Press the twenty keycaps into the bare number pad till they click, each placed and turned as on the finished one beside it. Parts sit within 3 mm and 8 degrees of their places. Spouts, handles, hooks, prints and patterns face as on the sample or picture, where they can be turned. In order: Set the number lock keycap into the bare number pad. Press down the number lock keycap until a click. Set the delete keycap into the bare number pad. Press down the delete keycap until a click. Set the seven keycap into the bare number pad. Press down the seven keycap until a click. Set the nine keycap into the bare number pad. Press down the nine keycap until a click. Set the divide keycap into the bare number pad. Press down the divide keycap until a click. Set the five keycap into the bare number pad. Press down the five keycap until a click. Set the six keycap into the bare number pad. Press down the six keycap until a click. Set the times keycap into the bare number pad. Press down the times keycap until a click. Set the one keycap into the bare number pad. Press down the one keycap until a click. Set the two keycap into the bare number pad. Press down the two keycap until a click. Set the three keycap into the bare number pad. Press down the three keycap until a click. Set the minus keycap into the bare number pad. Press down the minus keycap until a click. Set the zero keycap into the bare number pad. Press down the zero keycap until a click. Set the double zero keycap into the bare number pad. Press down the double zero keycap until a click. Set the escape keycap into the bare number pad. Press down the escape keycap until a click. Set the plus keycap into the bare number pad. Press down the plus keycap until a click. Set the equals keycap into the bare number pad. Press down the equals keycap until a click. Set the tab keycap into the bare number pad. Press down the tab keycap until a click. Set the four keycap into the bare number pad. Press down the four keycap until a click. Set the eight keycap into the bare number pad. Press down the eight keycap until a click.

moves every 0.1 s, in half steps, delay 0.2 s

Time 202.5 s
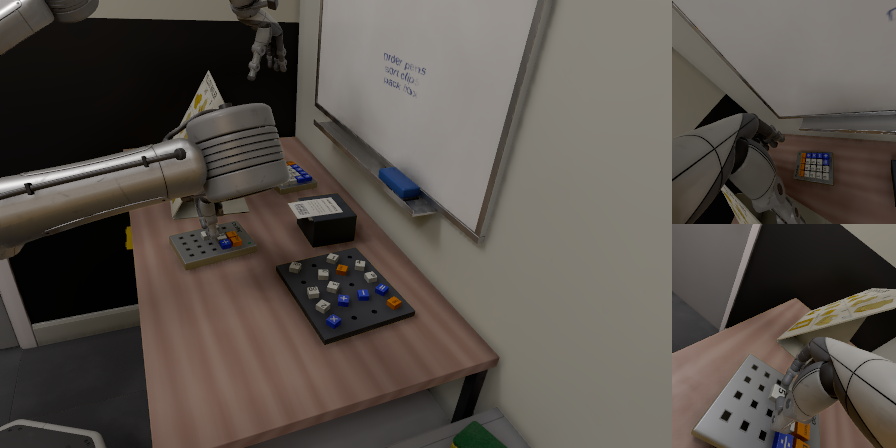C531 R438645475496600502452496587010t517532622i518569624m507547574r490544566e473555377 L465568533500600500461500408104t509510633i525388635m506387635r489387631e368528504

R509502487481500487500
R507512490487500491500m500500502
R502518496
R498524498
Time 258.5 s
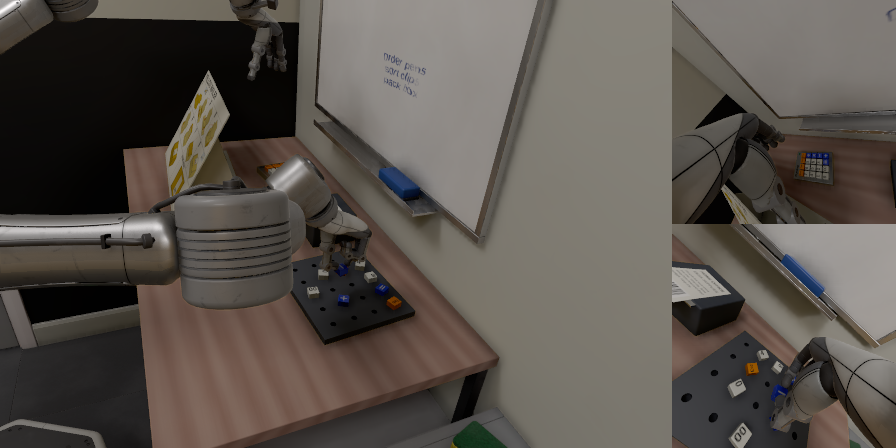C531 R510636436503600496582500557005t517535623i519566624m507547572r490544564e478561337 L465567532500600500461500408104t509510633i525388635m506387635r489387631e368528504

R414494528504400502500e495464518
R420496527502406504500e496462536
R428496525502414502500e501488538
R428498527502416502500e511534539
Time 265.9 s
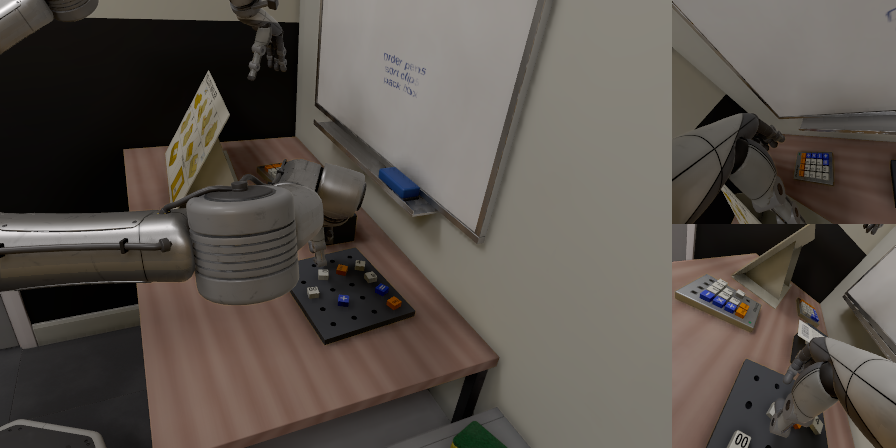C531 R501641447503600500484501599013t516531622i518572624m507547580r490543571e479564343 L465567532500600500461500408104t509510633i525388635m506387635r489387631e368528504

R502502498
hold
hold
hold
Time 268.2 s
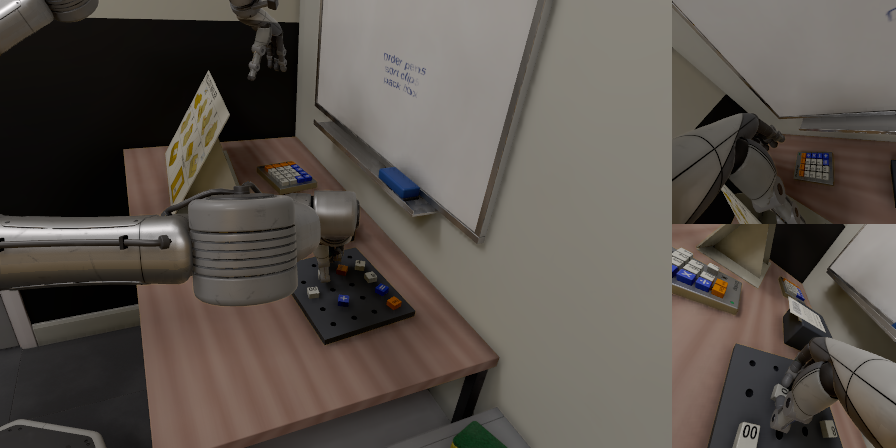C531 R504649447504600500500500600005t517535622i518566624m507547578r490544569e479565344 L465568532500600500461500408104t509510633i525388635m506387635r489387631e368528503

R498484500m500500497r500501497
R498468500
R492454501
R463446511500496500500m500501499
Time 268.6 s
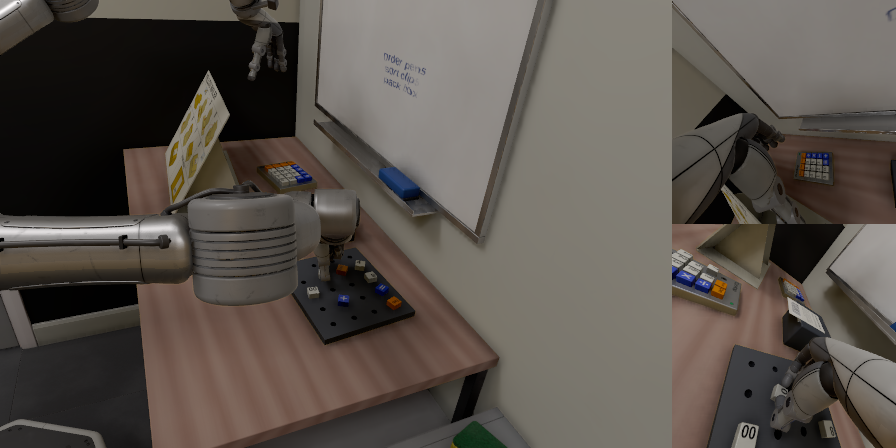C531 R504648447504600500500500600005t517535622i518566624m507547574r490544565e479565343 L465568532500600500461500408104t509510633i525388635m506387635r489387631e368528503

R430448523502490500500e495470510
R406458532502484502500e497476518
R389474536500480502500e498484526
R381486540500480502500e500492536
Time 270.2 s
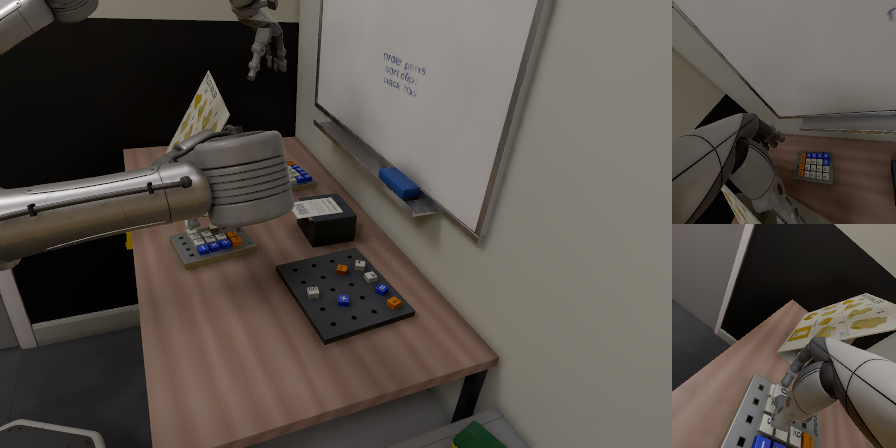C531 R427638473498600502457498590005t517535622i518566624m507548572r490545564e475561373 L465568533500600500461500408104t509510633i525388635m506387635r489387631e368528503

hold
R500500498
hold
hold
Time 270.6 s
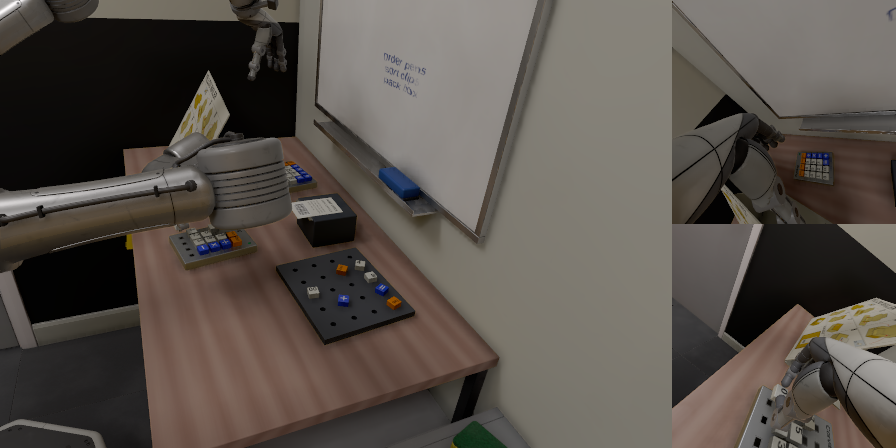C531 R423641474497600502455497589005t517535622i518566624m507548572r490545564e474564376 L465568533500600500461500408104t509510633i525388635m506387635r489387631e368528503

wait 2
Rt500504499i501495498r499501499
R500498496t500504499
Rt500504499
Rt500504498i501496498
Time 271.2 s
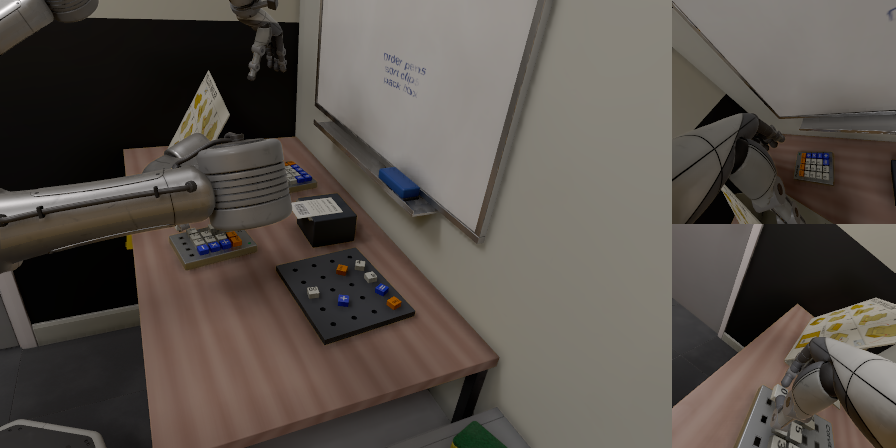C531 R423641474497600503455496589005t517535623i518566624m507548572r489545564e475564376 L465568533500600500461500408104t509510633i525388635m506387635r489387631e368528503

Rt500504498
Rt500504498
R498502498t499504499
R496512498500498502500t499504499
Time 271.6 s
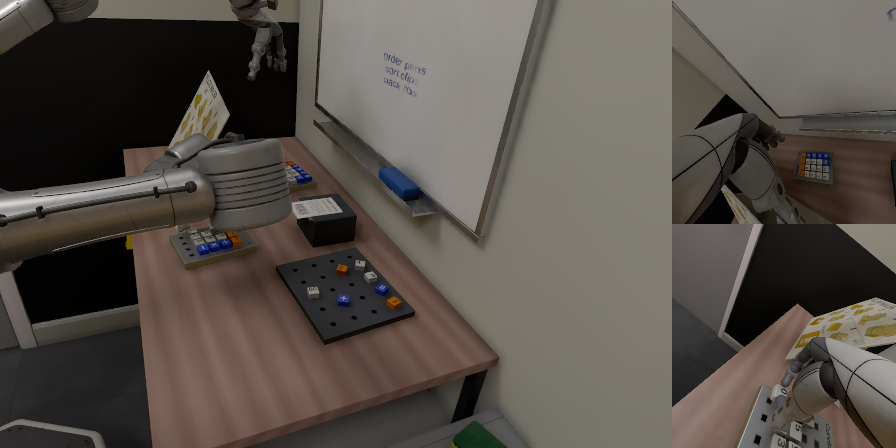C531 R423641474497600503455496589006t517535622i519566624m507548572r489546563e475564376 L465568533500600500461500408104t509510633i525388635m506387635r489387631e368528503

R496524498t499504499
R498522498t499504498
R500514498t499504498
R498510498t499504498
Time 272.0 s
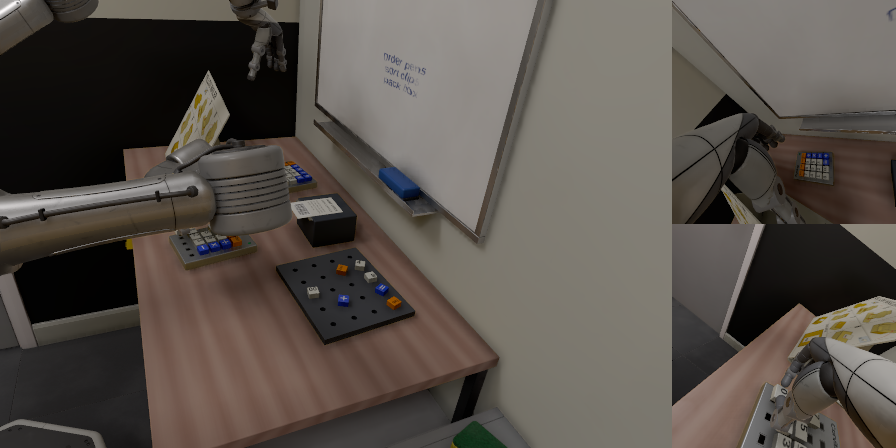C531 R423644474496600502454496589006t517535622i519566624m507548572r489546563e475566376 L465568533500600500461500408104t509510633i525388635m506387635r489387631e368528503

R498508500t499505499
R498504500t499504499
R498502498t499504499
hold
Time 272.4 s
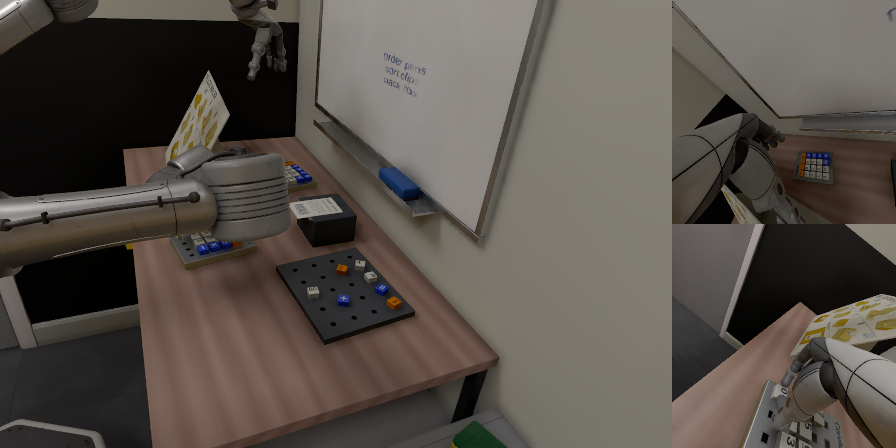C531 R423646474496600502454496589006t517535622i519566624m507548572r489546563e475569376 L465568533500600500461500408104t509510633i525388635m506387635r489387631e368528503

hold
Rt500503499i500497499
R498500498t500501500i500499500
Rt500499500i500501500
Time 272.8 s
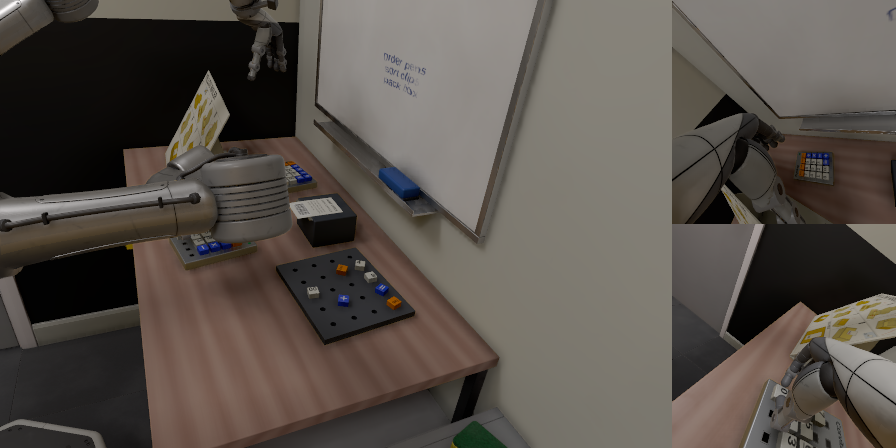C531 R423647474496600502454496589006t517535622i519566624m507548572r489546563e475569376 L465568533500600500461500408104t509510633i525388635m506387635r489387631e368528503

R498496498
R498492498t500498500i500501500
R498488498t499496500i499505500m500499504r500499503
R502486494494500496500m500499506r500499505
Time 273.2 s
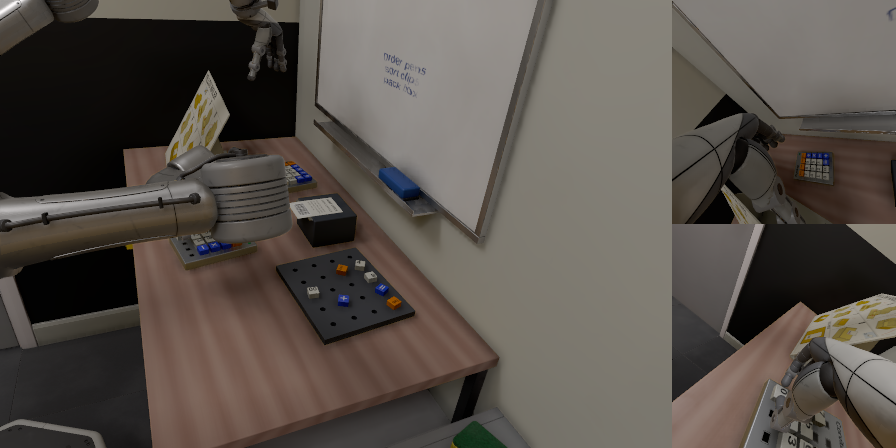C531 R423646474496600502454496589007t517534622i519567624m507548572r489546563e475569376 L465568533500600500461500408104t509510633i525388635m506387635r489387631e368528503

R509486491487500491500m500500506r500499505
R511494487481500487500r501499504
R509502485481500487500m499500502r501499503
R505510490489500491500
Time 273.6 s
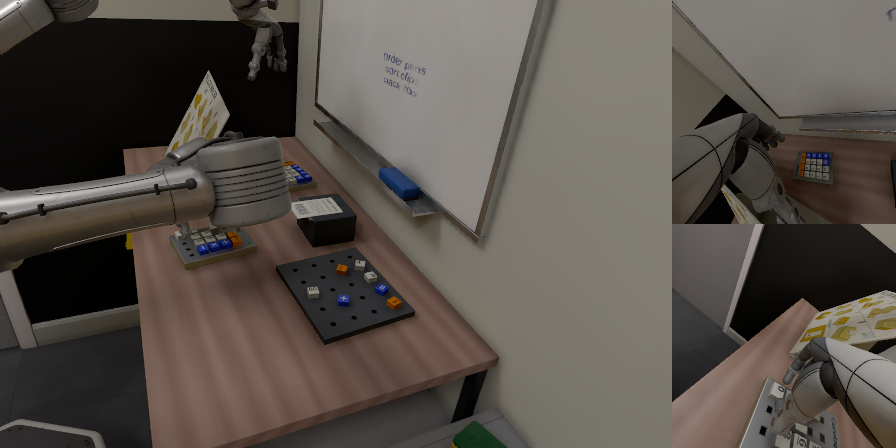C531 R425644472500600497454503589012t516531622i518571624m507547578r489544569e474564377 L465568533500600500461500408104t509510633i525388635m506387635r489387631e368528503

R502518496m500500501r500500501
R500526498m500500501e499512508
R500530496e499514508
R500524496e499518508
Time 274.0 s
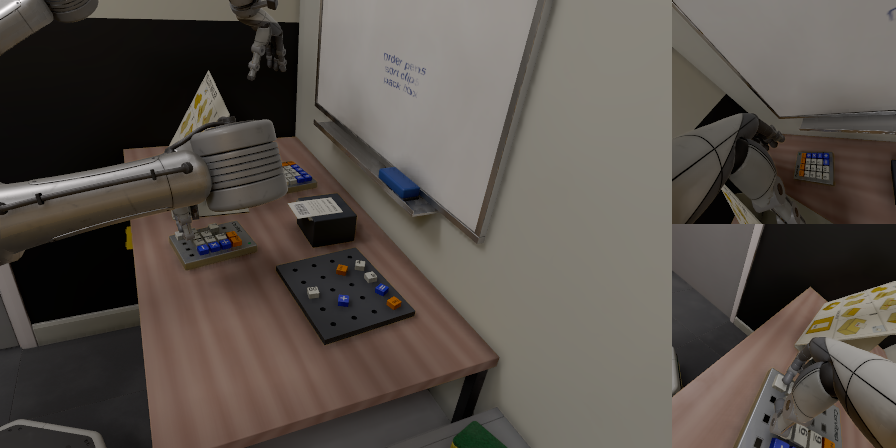C531 R426646471505599490454512588011t516531622i518569622m507547580r490544571e472561381 L465567533500600500461500408104t509510633i525388635m506387635r489387631e368528503

R500522494i499505504
Ri498507505
R501520492496500498500i498508506
Ri498509507
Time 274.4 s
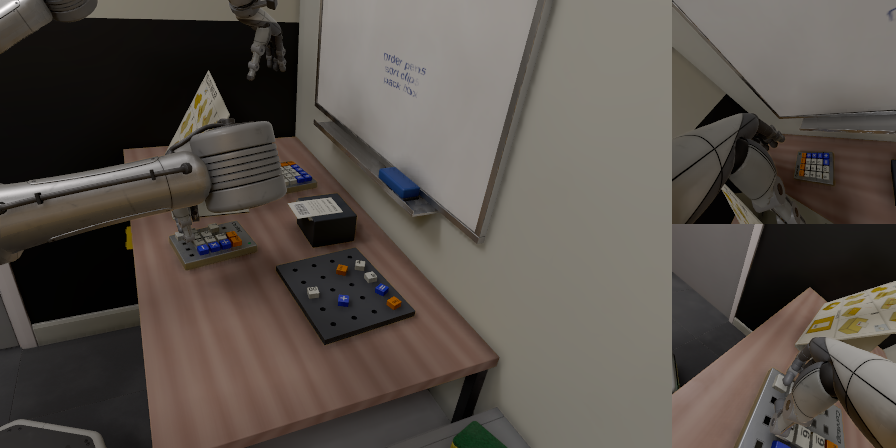C531 R426648471505599491454510588010t516531622i519566619m507547580r489544571e472562381 L465567533500600500461500408104t509510633i525388635m506387635r489387631e368528503

R501516492i498510508
R505498490496504500500i497511508
R511478489496514500500i497512508
R531472480498540498500i497511506
R550474469502568498500
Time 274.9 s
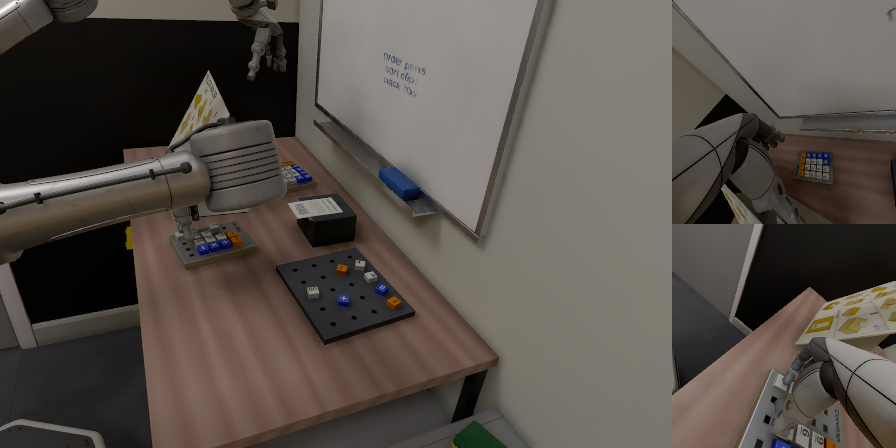C531 R426647471505599490455511589011t516531622i518569622m507547580r489544571e472561381 L465568533500600500461500408104t509510633i525388635m506387635r489387631e368528503

R565478460504590498500i501495497
R573484457504602498500i502492496
R577488457502606496500i501493496
R577492457502606496500e506510478
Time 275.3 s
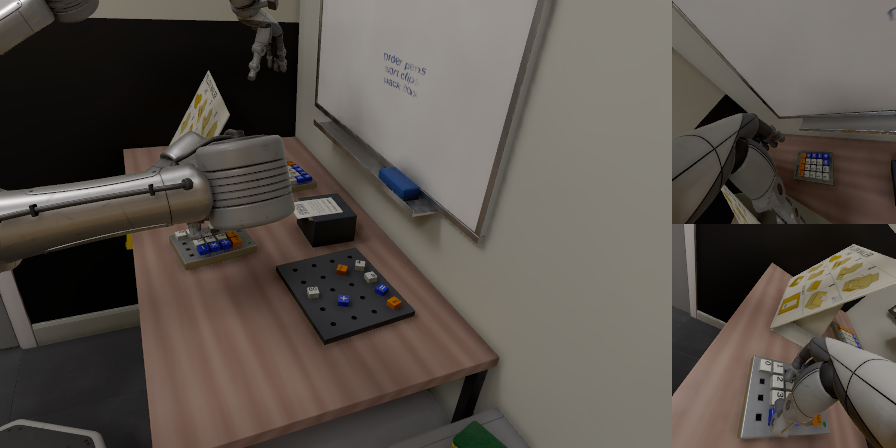C531 R435642465500599489497511599016t516531622i516578627m507547580r489544571e476563370 L465568533500600500461500408104t509510633i525388635m506387635r489387631e368528503

R575492457502606494500i500499499
R575494455500604494500
R575494455498604494500e497500518
R575496455498606494500e494498528
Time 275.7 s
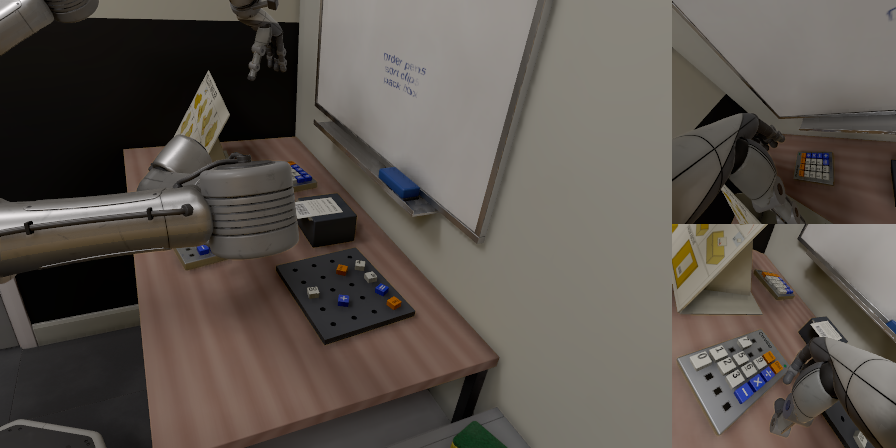C531 R452640457495600494567508573012t516531622i518572624m507547580r489544571e478566363 L465568533500600500461500408104t509510633i525388635m506387635r489387631e368528503

R575496457496606494500e494500530
R573498457496606496500e494504530
R573500457496606496500e494504530
R573500457494606496500e490480535
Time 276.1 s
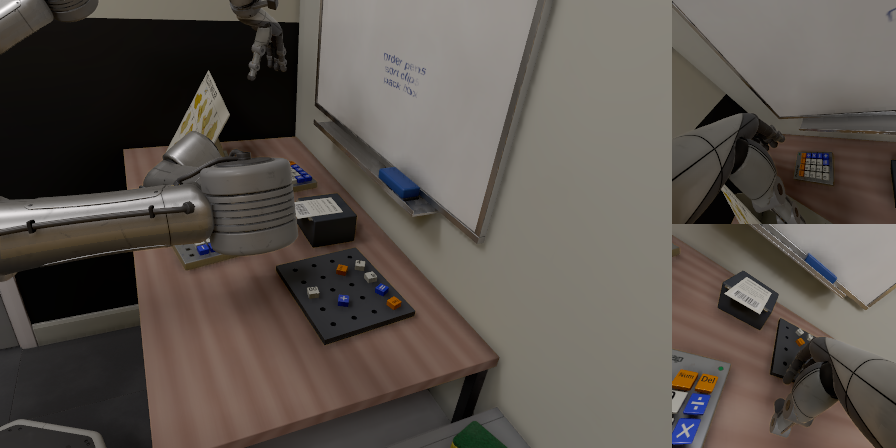C531 R468639448494600498600506507013t516531622i518572624m507547580r489544571e477566366 L465568533500600500461500408104t509510633i525388635m506387635r489387631e368528503

R573502457492606497500e479444549
R573502457494604498500e474436552
R567502461494596498500e476458550
R557504466496582498500e476468550
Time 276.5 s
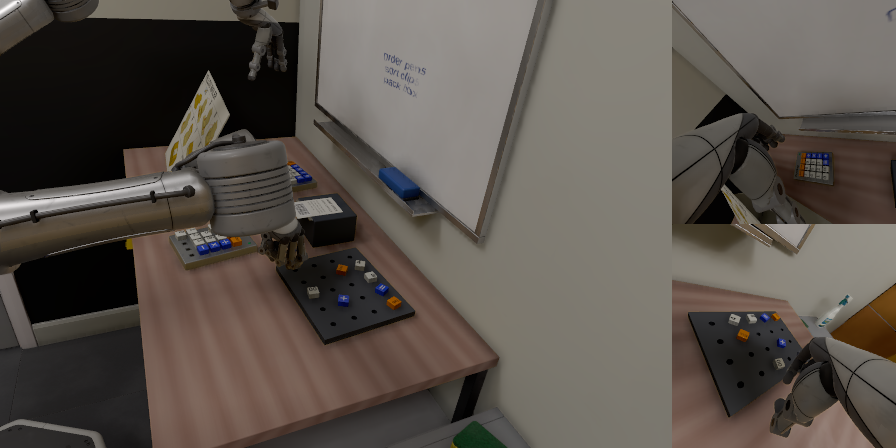C531 R484640439495600499576504435013t516531622i518572624m507547580r489544571e475561372 L465568532500600500461500408104t509510633i525388635m506387635r489387631e368528503

R540508477496558500500e479482545
R525506486498536500500e488498531
R510504495e497512516
R502500496500504498500e499508508
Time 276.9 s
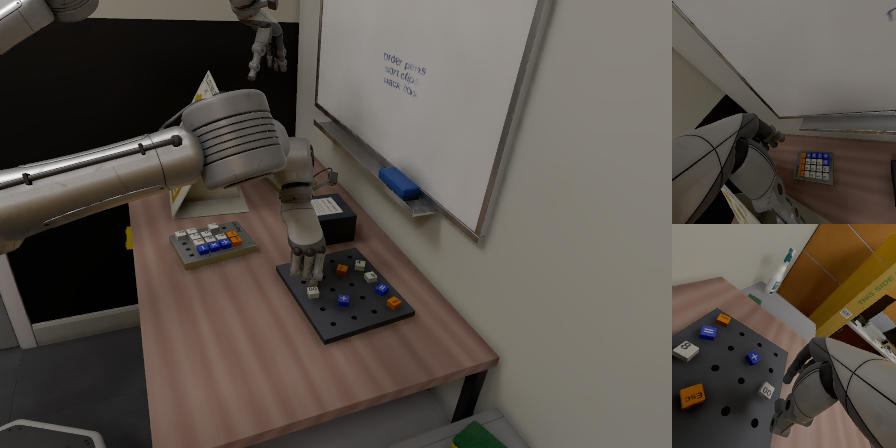C531 R496642432495600499527501404013t516531622i518572624m507547580r489544571e471552380 L465568533500600500461500408104t509510633i525388635m506387635r489387631e368528503

hold
hold
hold
hold
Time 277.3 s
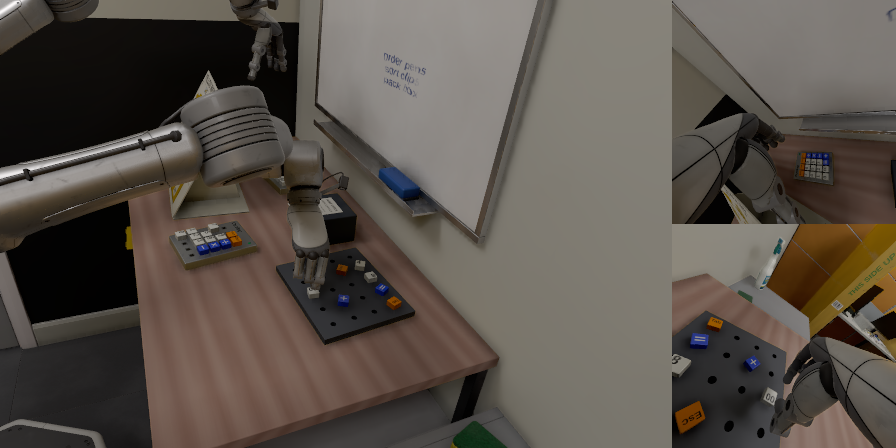C531 R498642431496600500520500402013t516531622i518572624m507547580r489544571e470552382 L465567533500600500461500408104t509510633i525388635m506387635r489387631e368528503

R502520498500504500500
R506538498500506500500t500502500i500498500
R504536498t501505500i501495500
R500520500500502500500
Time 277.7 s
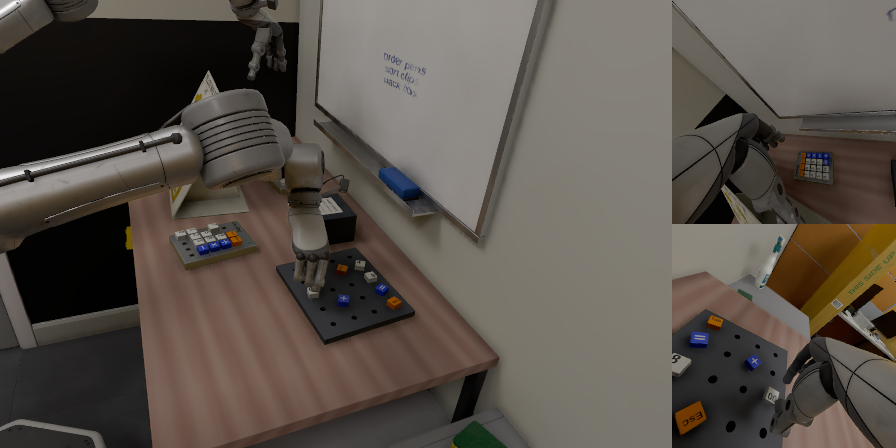C531 R498645431496600499519500402013t516531622i518572624m507547580r489544571e470554382 L465567533500600500461500408104t509510633i525388635m506387635r489387631e368528504

Rt501505500i501495500
Rt501505500i500495500
Rt500502499i500498499
Rt500503499i500496498m500500497r500500497
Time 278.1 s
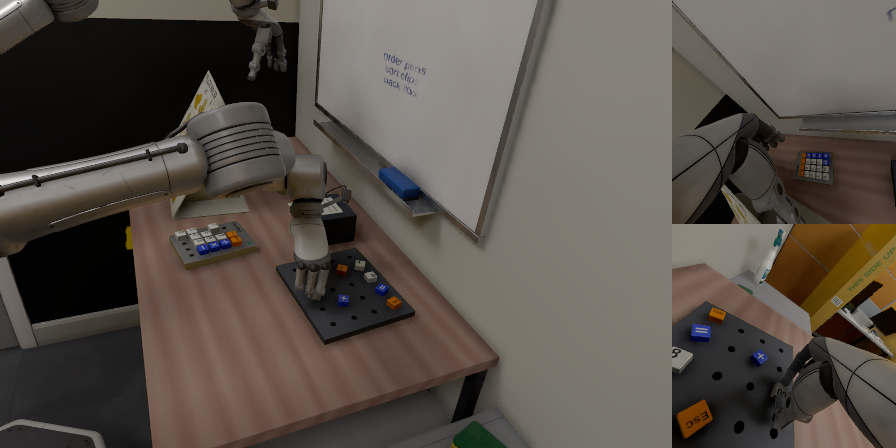C531 R499649431495600499517500401005t517536622i519567624m507547580r489544571e471558383 L465568533500600500461500408104t509510633i525388635m506387635r489387631e368528504

hold
Rt500505499i500495498m500500496r500500497
Rt500505499m500500497r500500497
R498492498t500505499m500500497r500500497
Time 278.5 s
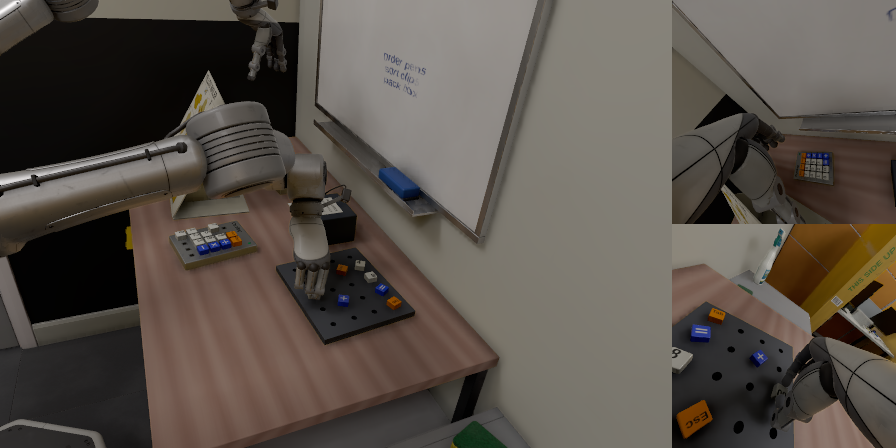C531 R499649431496600499517500401005t517536622i518567624m507547577r490544568e471557383 L465568533500600500461500408104t509510633i525388635m506387635r489387631e368528504

R498482498t500505499m500500497r500501497
R498466500500498500500
R494452502500492500500e487462509
R477450508500462500500t500505498m500501499e481442507
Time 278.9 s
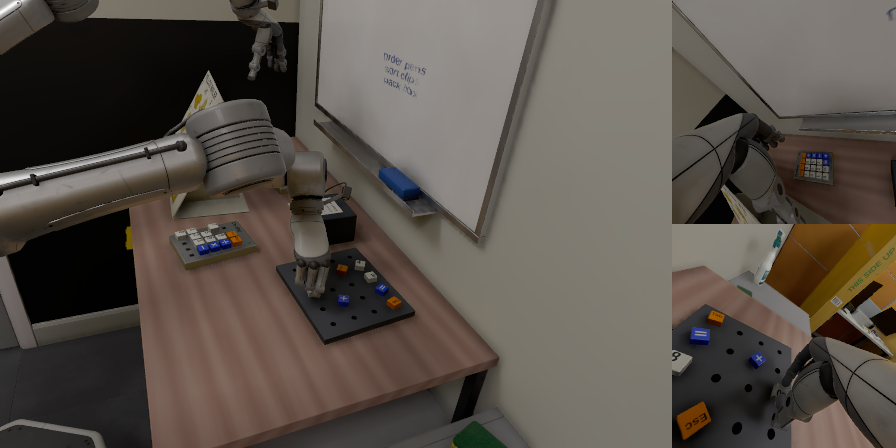C531 R499647431496600499517500402005t517536623i518566624m507547573r489544565e471557383 L465568533500600500461500408104t509510633i525388635m506387635r489387631e368528504

R461456519500428498500e484442495
R450468525498406498500e493458479
R446478524500398498500e502474466
R444486526500394500500
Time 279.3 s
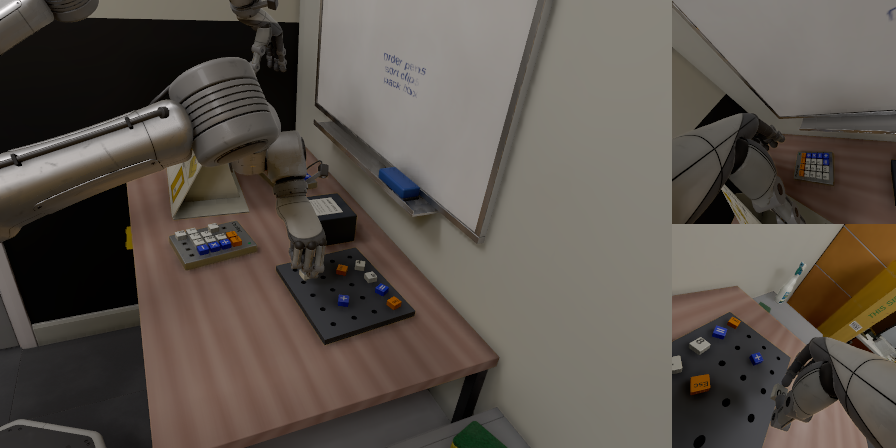C531 R493638434497600498551500414005t517536623i518567624m507548572r489545564e468545382 L465568533500600500461500408104t509510633i525388635m506387635r489387631e368528503

R444490526502394500500
R444492526502394500500e512488449
R444494526502394500500e514496445
R444494526504394500500e514502441
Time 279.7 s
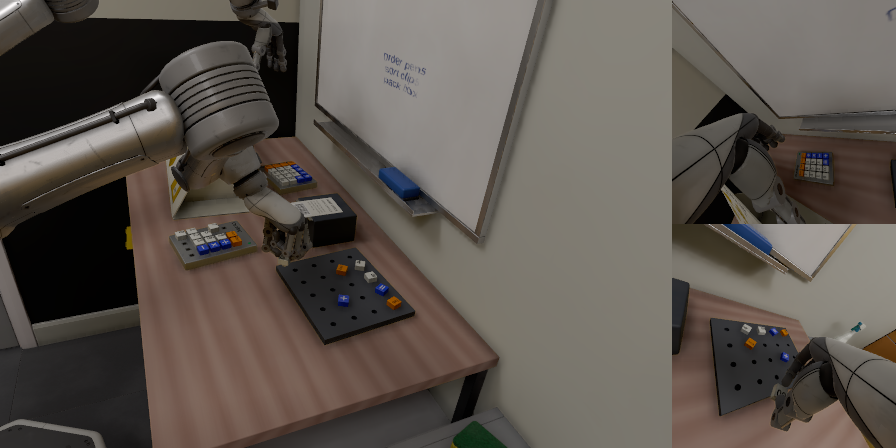C531 R482635440500600496596499473005t517536623i518567624m507548572r489545564e469540373 L465568533500600500461500408104t509510633i525388635m506387635r489387631e368528503

R444498526504394502500e517510435
R446498524504394502500e517516435
R448498524504392502500e514518437
R448500526504392502500e509514451
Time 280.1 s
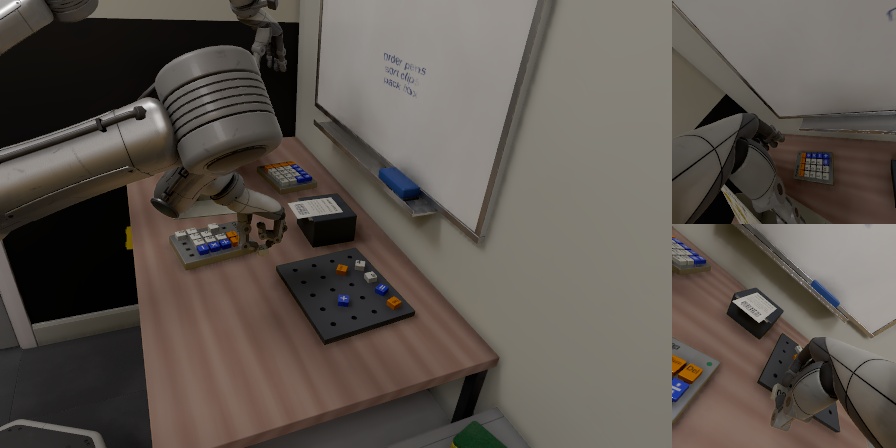C531 R470634446502600497587499549005t517536623i518567624m507548572r489545564e471539362 L465568533500600500461500408104t509510633i525388635m506387635r489387631e368528503

R448500526504394502500e502504474
R448500526502394504500
R448500526502394504500t500505498r500501499
R448502530504394504500t500505498
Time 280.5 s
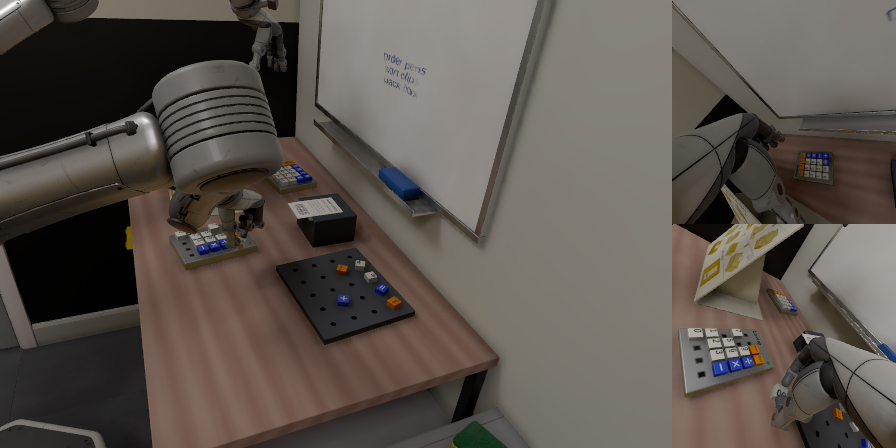C531 R459635451503600500528499596005t517536623i518567624m507548572r489545564e472540353 L465568532500600500461500408104t509510633i525388635m506387635r489387631e368528503

R450502533504394504500t500505498e439426626
R450500533502394504500t500505499e434448642
R448500528500394502500t500505499e455496623
R448504526498394502500t500505498e485546599
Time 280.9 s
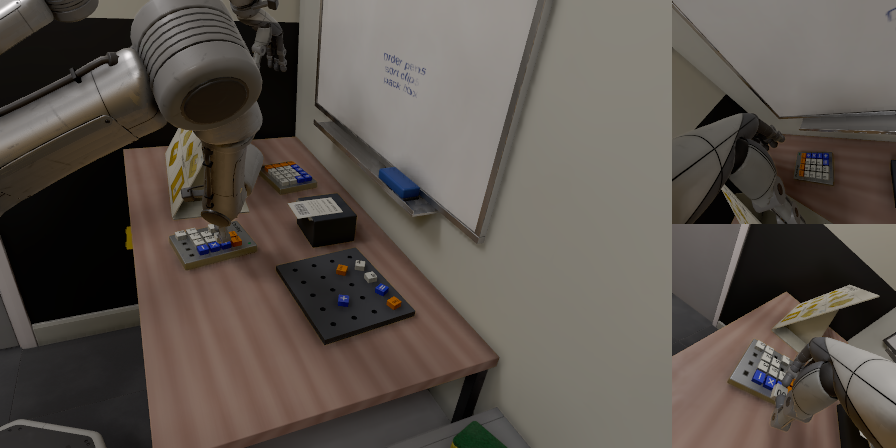C531 R448635457500600503452497588005t517536622i518567624m507548572r489546563e465528367 L465567532500600500461500408104t509510633i525388635m506387635r489387631e368528503

R450508527496394502500t500505498e504580586
R450512527496392502500t500505498e508602585
R450512527496396502500t499505498e494602590
R454512527498406502500t499505498
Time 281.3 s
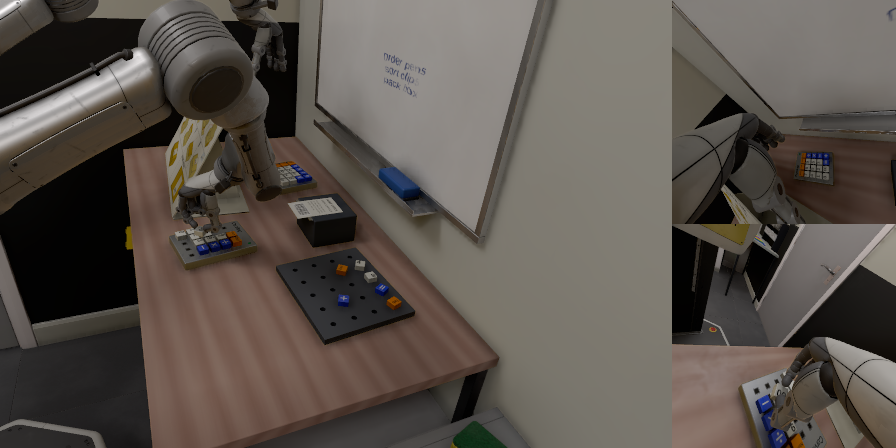C531 R437636463498600501404498528005t517536622i518567624m507548572r489546563e459533388 L465568533500600500461500408104t509510633i525388635m506387635r489387631e368528503

R458512525498418502500t499505498
R469512518498442500500t499505499i501495499
R479512511498466500500t499505499
R492508505500484500500t499505498i501495498
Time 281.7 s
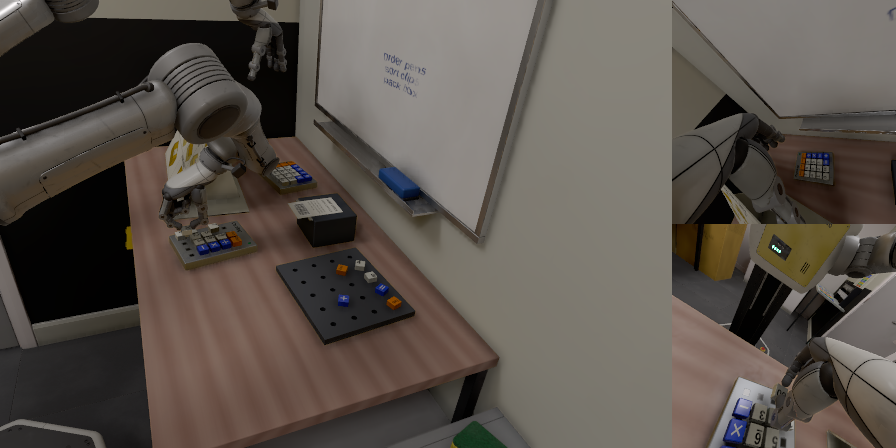C531 R427639468497600498407497464005t517536622i518567624m507548572r489546563e455547405 L465568533500600500461500408104t509510633i525388635m506387635r489387631e368528503

Rt499504498
Rt499504498
Rt499505498
Rt499505498
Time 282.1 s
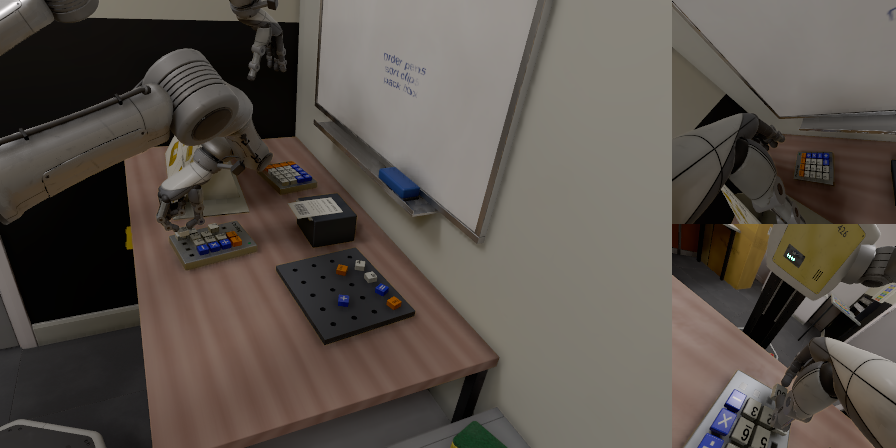C531 R426641469498600498411497454005t517536622i519566624m507548572r489546563e451550411 L465568533500600500461500408104t509510633i525388635m506387635r489387631e368528503

Rt499505498
Rt499505499
Rt499505499
R498500496t499505499
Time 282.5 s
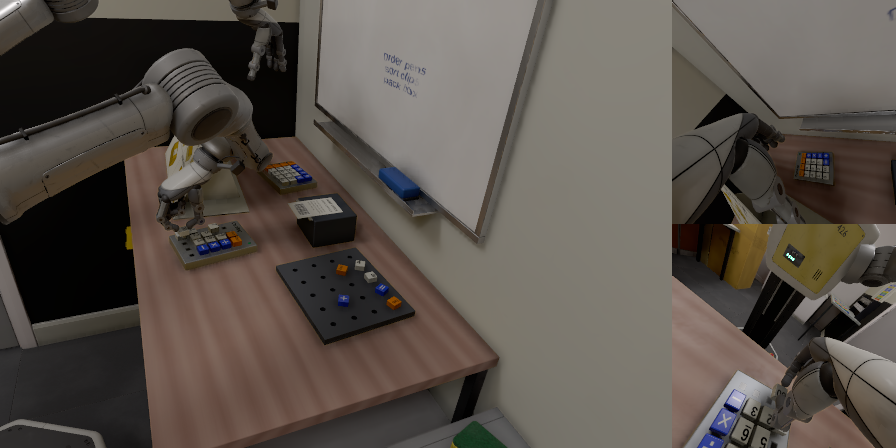C531 R426641469498600498411497454005t517536622i519566624m507548572r489546563e451550411 L465568533500600500461500408104t509510633i525388635m506387635r489387631e368528503

R500510498t499505498
R500522498500500502500t499505498
R500522498t499505498
R500516498t499505498
